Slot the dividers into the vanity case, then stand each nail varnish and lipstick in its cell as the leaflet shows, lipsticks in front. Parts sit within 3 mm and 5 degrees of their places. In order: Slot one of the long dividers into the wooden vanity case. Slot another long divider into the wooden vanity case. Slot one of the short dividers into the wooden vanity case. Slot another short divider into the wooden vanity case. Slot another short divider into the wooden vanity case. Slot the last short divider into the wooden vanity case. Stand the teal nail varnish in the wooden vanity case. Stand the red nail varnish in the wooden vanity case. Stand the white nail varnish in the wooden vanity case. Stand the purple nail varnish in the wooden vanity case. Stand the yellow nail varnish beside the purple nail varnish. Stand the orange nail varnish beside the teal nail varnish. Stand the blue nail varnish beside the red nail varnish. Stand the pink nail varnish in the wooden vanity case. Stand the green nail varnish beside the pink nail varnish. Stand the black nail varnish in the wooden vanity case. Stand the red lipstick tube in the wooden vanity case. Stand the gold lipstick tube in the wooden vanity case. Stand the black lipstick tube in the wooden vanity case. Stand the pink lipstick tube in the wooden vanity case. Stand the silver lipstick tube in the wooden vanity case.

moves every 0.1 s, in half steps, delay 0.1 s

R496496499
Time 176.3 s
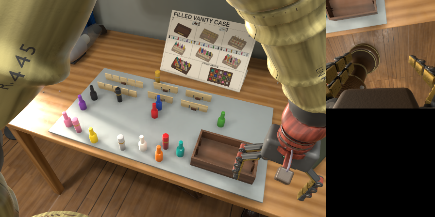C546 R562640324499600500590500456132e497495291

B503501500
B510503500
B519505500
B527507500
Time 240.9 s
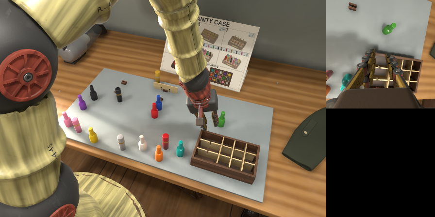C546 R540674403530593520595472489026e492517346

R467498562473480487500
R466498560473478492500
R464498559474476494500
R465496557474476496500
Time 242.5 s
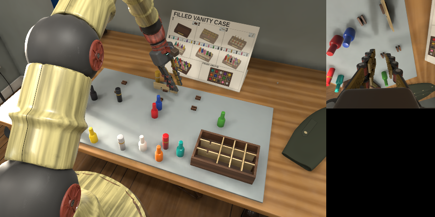C546 R510674457536592486564487575026e472538388

R466496560490468505500
R469496557490470505500
R471498551491472505500
R478498541492476503500
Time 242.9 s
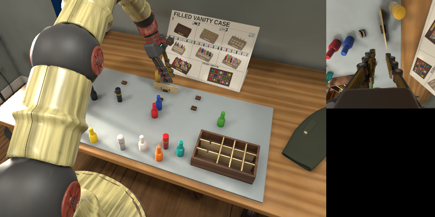C546 R504674469535592485549495587026e468547394

R485496526495480502500
R493496512497488501500
hold
hold
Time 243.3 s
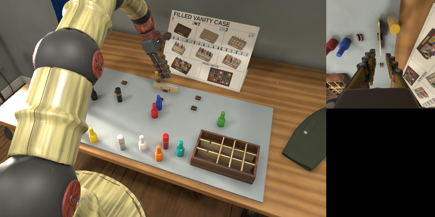C546 R500674476536592486535501594026e466553396

hold
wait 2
R501496496
R502494494
hold
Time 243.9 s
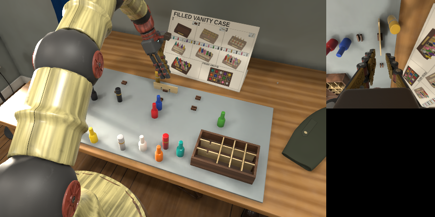C546 R500674476536592486535500594026e466553396

hold
hold
R499512497
R497530497
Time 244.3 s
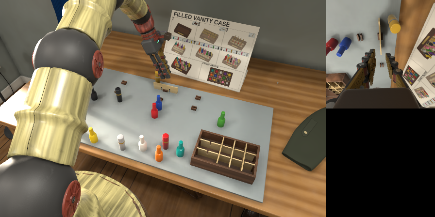C546 R501674476536592486535500594026e466553396

R497544497
R501546498
R501544496
R502540494502498501474
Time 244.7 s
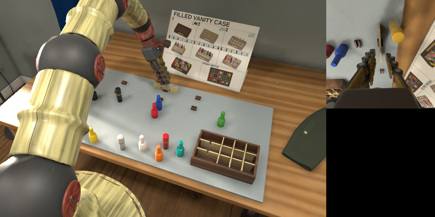C546 R500684476536592486536501593026e466559398

R501526496
R501514498
R501504498
hold
